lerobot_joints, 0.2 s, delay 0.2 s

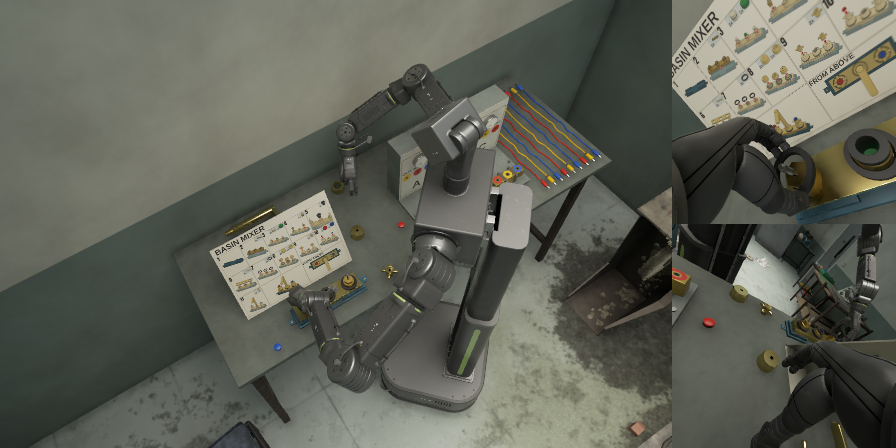R joints 68 65 -101 93 121 -57 -97, 404 -275 141, 0 0 -100, -27 96 0, 81, tips 12 -7 104, 20 86 105, 5 86 105, -9 34 55, -18 33 50. L joints 48 57 -87 107 29 -35 45, 458 192 94, 0 0 -100, -87 49 0, 49, tips 13 -8 105, 20 -69 105, 5 -69 105, -8 -35 47, -18 -35 42. Torso joints 921. Base. Camera 57 791 1692, 20 -49 -85, -96 -26 -8
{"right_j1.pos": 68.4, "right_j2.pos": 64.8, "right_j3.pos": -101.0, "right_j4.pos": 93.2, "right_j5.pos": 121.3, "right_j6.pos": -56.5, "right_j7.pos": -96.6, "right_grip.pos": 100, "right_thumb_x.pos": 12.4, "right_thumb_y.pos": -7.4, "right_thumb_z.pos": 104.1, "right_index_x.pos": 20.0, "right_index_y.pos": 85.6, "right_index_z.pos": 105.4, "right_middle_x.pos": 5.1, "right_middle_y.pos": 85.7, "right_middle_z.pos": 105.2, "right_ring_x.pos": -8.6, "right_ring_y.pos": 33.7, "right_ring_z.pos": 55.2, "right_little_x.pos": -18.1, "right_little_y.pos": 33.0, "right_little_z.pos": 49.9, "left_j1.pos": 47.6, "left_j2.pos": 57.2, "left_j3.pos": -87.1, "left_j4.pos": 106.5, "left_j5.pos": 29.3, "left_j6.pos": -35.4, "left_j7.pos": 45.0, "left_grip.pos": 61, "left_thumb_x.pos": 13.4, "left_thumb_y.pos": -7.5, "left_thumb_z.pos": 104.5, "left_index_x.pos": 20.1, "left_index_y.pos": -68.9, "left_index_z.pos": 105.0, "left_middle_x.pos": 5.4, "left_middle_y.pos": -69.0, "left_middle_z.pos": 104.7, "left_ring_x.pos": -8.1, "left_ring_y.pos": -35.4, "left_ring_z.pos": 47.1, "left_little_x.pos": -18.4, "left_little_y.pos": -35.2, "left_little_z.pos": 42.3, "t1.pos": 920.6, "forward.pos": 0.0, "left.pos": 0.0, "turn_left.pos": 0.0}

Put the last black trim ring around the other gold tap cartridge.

{"right_j1.pos": 68.4, "right_j2.pos": 64.7, "right_j3.pos": -101.0, "right_j4.pos": 93.1, "right_j5.pos": 121.4, "right_j6.pos": -56.5, "right_j7.pos": -96.7, "right_grip.pos": 100, "right_thumb_x.pos": 12.4, "right_thumb_y.pos": -7.3, "right_thumb_z.pos": 104.5, "right_index_x.pos": 19.9, "right_index_y.pos": 85.2, "right_index_z.pos": 105.4, "right_middle_x.pos": 5.2, "right_middle_y.pos": 86.1, "right_middle_z.pos": 105.4, "right_ring_x.pos": -8.6, "right_ring_y.pos": 33.7, "right_ring_z.pos": 54.9, "right_little_x.pos": -17.5, "right_little_y.pos": 33.1, "right_little_z.pos": 49.5, "left_j1.pos": 47.2, "left_j2.pos": 56.6, "left_j3.pos": -87.1, "left_j4.pos": 105.6, "left_j5.pos": 28.5, "left_j6.pos": -35.4, "left_j7.pos": 45.0, "left_grip.pos": 43, "left_thumb_x.pos": 14.7, "left_thumb_y.pos": -26.6, "left_thumb_z.pos": 102.5, "left_index_x.pos": 19.1, "left_index_y.pos": -59.3, "left_index_z.pos": 104.1, "left_middle_x.pos": 5.4, "left_middle_y.pos": -59.7, "left_middle_z.pos": 102.9, "left_ring_x.pos": -8.2, "left_ring_y.pos": -34.6, "left_ring_z.pos": 47.9, "left_little_x.pos": -18.1, "left_little_y.pos": -35.2, "left_little_z.pos": 42.2, "t1.pos": 920.6, "forward.pos": 0.0, "left.pos": 0.0, "turn_left.pos": 0.0}
